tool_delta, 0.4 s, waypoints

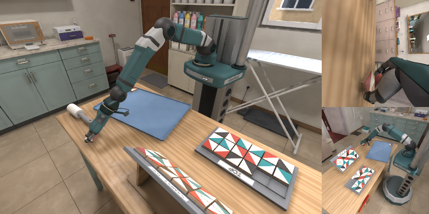R -331 531 521, -61 78 14, -21 0 -98, 36, tips 15 12 124, 15 83 126, 6 43 70. Base. Camera 554, 0 58 82, 100 1 0

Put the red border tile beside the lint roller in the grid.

R490501490509522515504t500497500i500502500m500500504 B501500500
